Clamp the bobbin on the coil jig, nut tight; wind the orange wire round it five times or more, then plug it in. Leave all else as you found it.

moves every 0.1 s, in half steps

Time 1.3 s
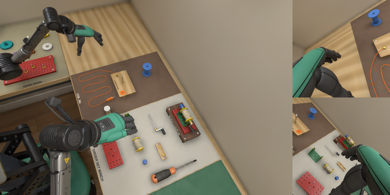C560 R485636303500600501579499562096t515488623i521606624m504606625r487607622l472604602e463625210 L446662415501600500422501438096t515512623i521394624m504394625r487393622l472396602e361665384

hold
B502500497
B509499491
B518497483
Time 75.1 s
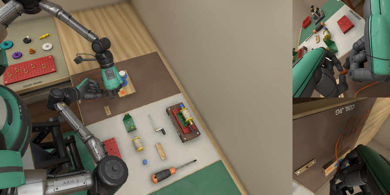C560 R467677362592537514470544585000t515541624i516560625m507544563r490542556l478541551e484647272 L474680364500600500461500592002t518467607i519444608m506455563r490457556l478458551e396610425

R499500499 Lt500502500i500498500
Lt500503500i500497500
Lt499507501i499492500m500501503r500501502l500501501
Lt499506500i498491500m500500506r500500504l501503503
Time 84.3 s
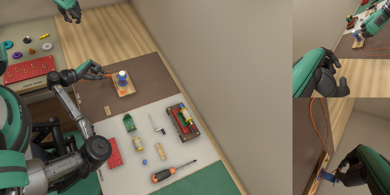C560 R465674382591542501499499600000t516540624i516559625m507545563r490543556l478542551e469656291 L427650442523597488414526544014t518473606i517433607m506456574r490460566l478460559e329616414

R534502394498502504500
R556502404498502510500
R580504421499502514500e544484396
R595504442499502517500e541472405
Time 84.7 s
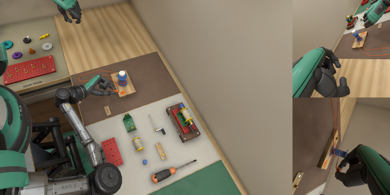C560 R479675363587549501500499600000t516540624i516559625m507545563r490543556l478542551e479656269 L427650442523597488414526544014t518473606i517433607m506456574r490460566l478460559e329616414

R607504466499500517500e533468423
R610504491500500518500e526468448
R608504519500502518500e519470483
R599502545499500517500
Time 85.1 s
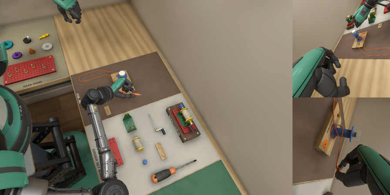C560 R501677364580560500500500600000t516540624i516559625m507545563r490543556l478542551e485650258 L427650442523597488414526544014t518473606i517433607m506456574r490460566l478460559e329616414

R584502567499500514500 L499500501
R566502586501500513500
R542502602502500509500
R516502609501498504500e489476601
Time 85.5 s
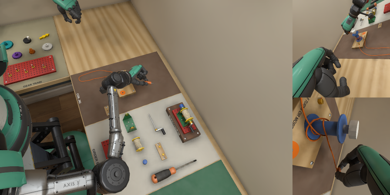C560 R514678383574567499501500600000t516540624i516559625m507545563r490543556l478542551e485646273 L427650442523597488414526544014t518473606i517433607m506456574r490460566l478460559e329616414

R490498608e480474604
R473496593e471482590
R476498554
hold
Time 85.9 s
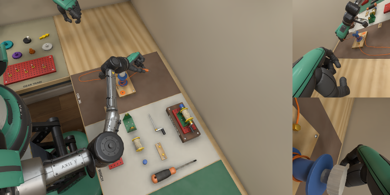C560 R510677399574567500500501600000t516540624i516559625m507545563r490543556l478542551e480642290 L427650443523597488414526544014t518473606i517433607m506456574r490460566l478460559e329616414

R499500501501500499500
hold
hold
hold
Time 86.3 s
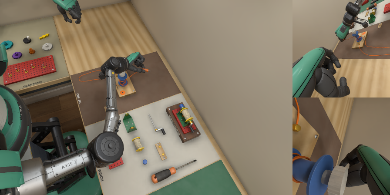C560 R510677399575567500500500600000t516540624i516559625m507545563r490543556l478542551e480642291 L427650442523597488414526544014t518473606i517433607m506456574r490460566l478460559e329616414

R466498531500500494500
R429498558499500490500e469482565
R402496558499500487500e465480566
R394492538499500484500e463494549
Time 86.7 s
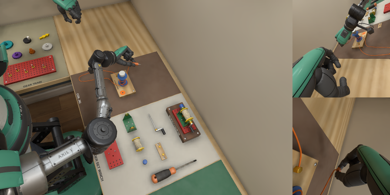C560 R494677409579561500500500600000t516539624i516559625m507545563r490543556l478542551e475640301 L427651442523597488414526544014t518473606i517433607m506456574r490460566l478460559e329616414

R390494509500498482500e466512528
R392494481501498480500e472526511
R401494455501500480500
R412494434500502482500e494536481
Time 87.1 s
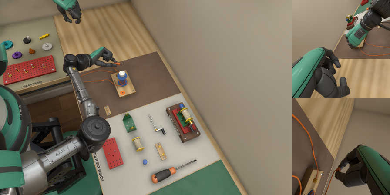C560 R472675403587549501499499600000t516539624i516559625m507545563r490543556l478542551e469644303 L427650442523597488414526544014t518473606i517433607m506456574r490460566l478460559e329616414

R434496414498502483500e495556459
R455498401498500486500e497568436
R482498393498500491500e513550421
R508498389e532524415
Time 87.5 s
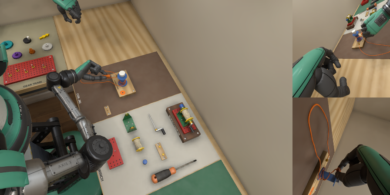C560 R465674381591542502498499600000t516540624i516559625m507545563r490543556l478542551e470656291 L427650442523597488414526544014t518473606i517433607m506456574r490460566l478460559e329616414

R537502394498502504500e544506408
R561504406498502510500e545494398
R582504424499502514500e543484398
R597502443499502517500e537474403
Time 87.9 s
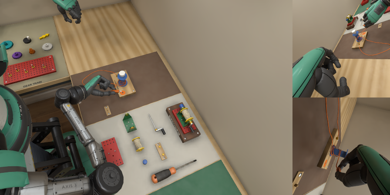C560 R479675363587549501499500600000t516540624i516559625m507545563r490543556l478542551e480655269 L427650442523597488414526544014t518473606i517433607m506456574r490460566l478460559e329616414

R605504468499502517500e528470424
R609504493500502518500e524468449
R608504522500502518500e519470483
R599502545499500517500
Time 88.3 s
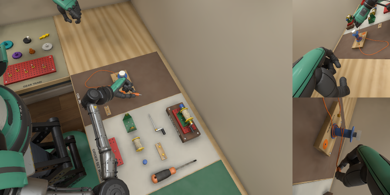C560 R502677364580560500500500600000t516540624i516559625m507545563r490543556l478542551e486649258 L427650442523597488414526544014t518473606i517433607m506456574r490460566l478460559e329616414

R585502569501500516500
R566504586501500513500
R540500601501500507500
R515498610501498504500e487476603
